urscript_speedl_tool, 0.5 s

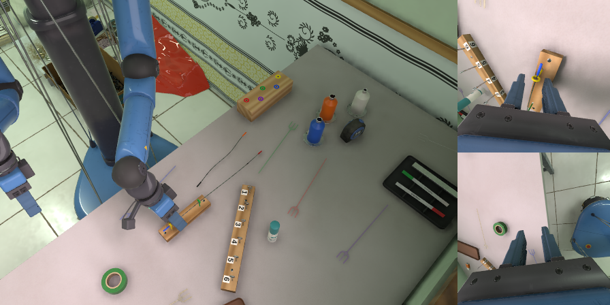R -487 823 383, 14 95 -29, -66 31 68, 30. L -152 945 393, 37 92 -15, -64 37 67, 34. Base. Camera 995, -1 84 54, 100 1 0

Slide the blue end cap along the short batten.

speedl(in_tool([0.000, 0.000, 0.000, 0.00, 0.00, 0.00]), a=5) # right
rq_move(173) # right
speedl(in_tool([0.005, 0.000, -0.008, -0.01, 0.33, 0.01]), a=5) # left
rq_move(163) # left
set_base([0.000, 0.000, 0.000])
